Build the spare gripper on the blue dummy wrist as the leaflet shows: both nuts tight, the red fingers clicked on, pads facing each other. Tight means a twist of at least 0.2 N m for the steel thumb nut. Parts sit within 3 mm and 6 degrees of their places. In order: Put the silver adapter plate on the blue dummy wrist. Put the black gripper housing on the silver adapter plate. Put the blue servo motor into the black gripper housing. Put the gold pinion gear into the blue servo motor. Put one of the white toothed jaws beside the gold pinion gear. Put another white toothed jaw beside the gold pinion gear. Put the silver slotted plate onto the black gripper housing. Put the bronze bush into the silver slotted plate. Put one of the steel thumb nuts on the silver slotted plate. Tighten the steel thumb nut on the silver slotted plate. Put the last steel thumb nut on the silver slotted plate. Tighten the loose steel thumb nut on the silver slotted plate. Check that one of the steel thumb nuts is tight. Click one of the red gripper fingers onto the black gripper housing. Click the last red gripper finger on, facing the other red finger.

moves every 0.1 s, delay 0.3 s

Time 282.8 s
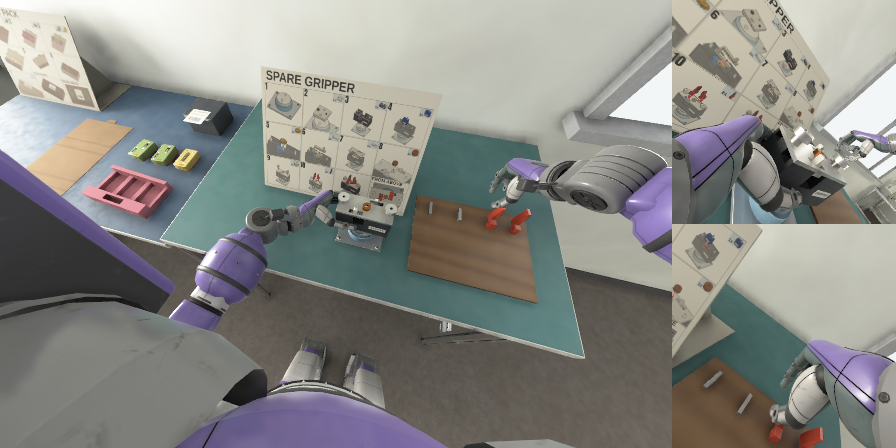C561 R597608327498600501520499598013t516526623i516565624m506543573r490540565e624539236 L514620322594519471470500404050t515486624i521421626m504421625r488421622e435602245 E515561

R508504501
hold
R500501500500500500500
hold
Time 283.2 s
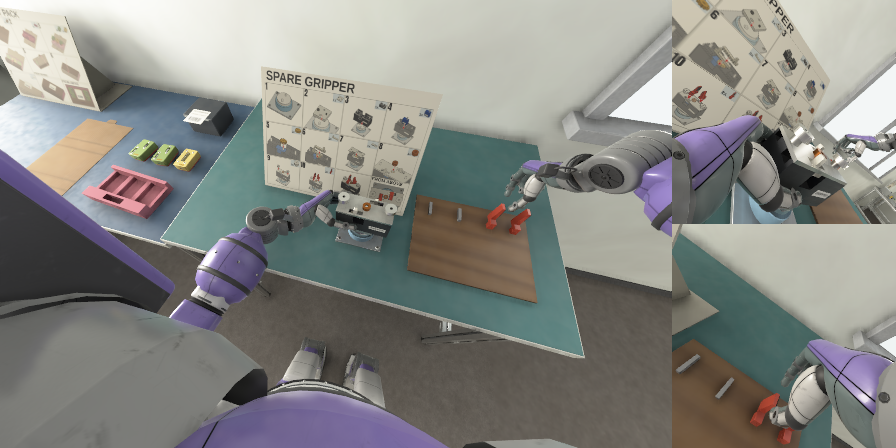C561 R608612328496599488525513596019t515523624i515571625m506543574r490540566e623538241 L514621323594519471470500404050t515486624i521421626m504421625r488421622e435602245 E515561

hold
R500513500
R500526500500501499500
R500532500
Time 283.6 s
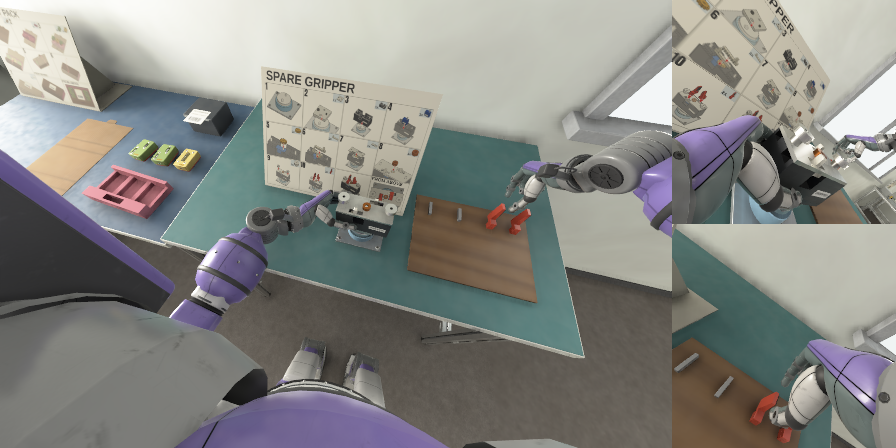C561 R608612328496599488525513596019t515523624i515571625m506543574r490540566e623538241 L514620323594519471470500404050t515486624i521421626m504421625r488421622e435602245 E515561

R500528500500501499500t500504500i500499500
R500523500t500506500i500496500
R500515500
R500508500t500505500i500496500
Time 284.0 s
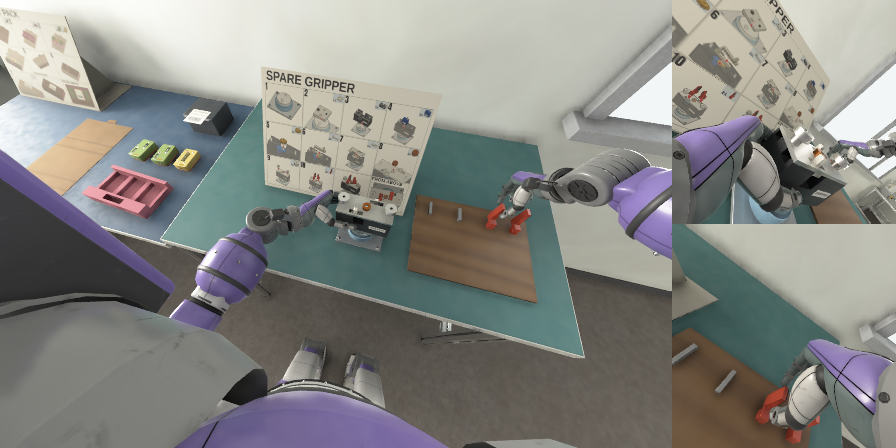C561 R608622328496599488526513596019t515523624i515571625m506543574r490540566e621541243 L514620323594519471470500404050t515486624i521421626m504421625r488421622e435602245 E515561

Rt500504500i500496500
Rt500504500i500496500
Rt500504500i500496500
Rt500505500i500496500
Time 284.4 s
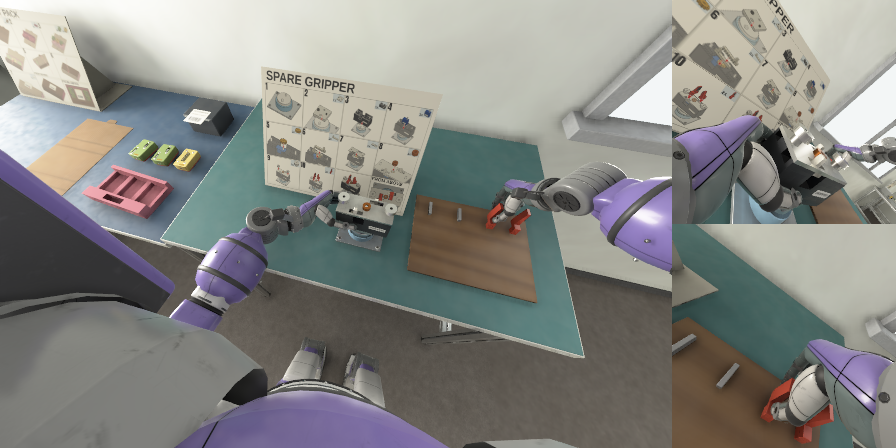C561 R608628328497599488526513596011t515529624i515567625m506543574r490540566e620544244 L514621323594519471470500404050t515486624i521421626m504421625r488421622e435602246 E515561

Rt500501500i499500500
Rt500505498i500496499m500500499
Rt500509497i501492497m500500497r500500497
Rt501512496i502489496
Rm500500497r500500497
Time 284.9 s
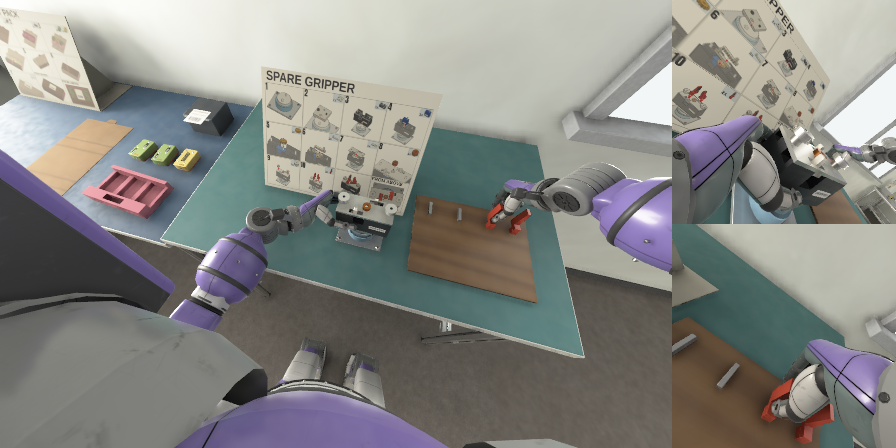C561 R608627328497599488526513596007t515531625i515563626m506543574r490540566e620545244 L514621323594519471470500404050t515486624i521421626m504421625r488421622e435602246 E515561

Rm500500497r500500497
Rm500500497
Rm500500497r500500497
hold
